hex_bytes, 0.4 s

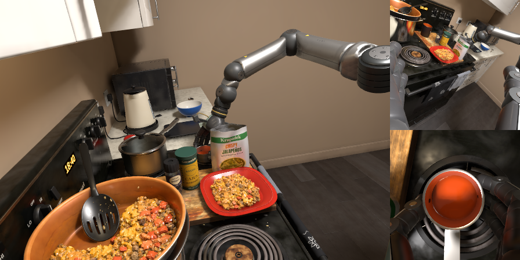R -16 467 869, -43 88 -19, -40 0 92, 63, tips 0 -43 146, 23 35 147, 0 38 147, -23 33 147. L 498 166 233, -78 7 62, 56 -36 74, 126, tips 0 76 145, 23 -74 147, 0 -74 147, -23 -74 147. Camera 1425, -5 39 92, 99 12 0

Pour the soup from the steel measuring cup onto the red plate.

800800800800800800A258008BD7E280077C7F48007857EB8007837F1800800800800800800000800800800800800800800800800800800800
